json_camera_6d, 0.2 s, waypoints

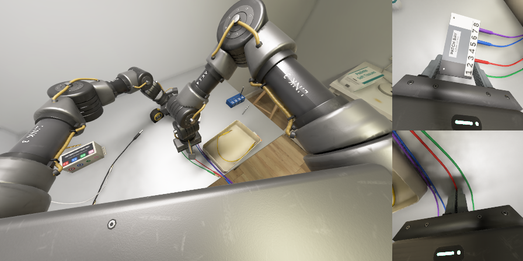R -36 95 636, 0 53 85, -89 39 -24, 3. L -86 -92 746, 61 48 63, -14 85 -51, 70. Base. Head -8 58. Camera 608, 0 -52 -85
{"right": {"position": [-0.036, 0.095, 0.636], "rotation": [0.456, 0.756, -0.470, -0.890, 0.387, -0.242], "gripper": 0.003}, "left": {"position": [-0.086, -0.092, 0.746], "rotation": [0.783, -0.225, -0.580, -0.138, 0.846, -0.514], "gripper": 0.070}, "base": [0.000, 0.000, 0.000], "head": [-0.138, 1.020]}

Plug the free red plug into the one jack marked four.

{"right": {"position": [-0.039, 0.075, 0.619], "rotation": [0.452, 0.757, -0.471, -0.892, 0.384, -0.240], "gripper": 0.000}, "left": {"position": [-0.086, -0.088, 0.751], "rotation": [0.789, -0.221, -0.574, -0.139, 0.845, -0.516], "gripper": 0.060}, "base": [0.000, 0.000, 0.000], "head": [-0.137, 1.020]}
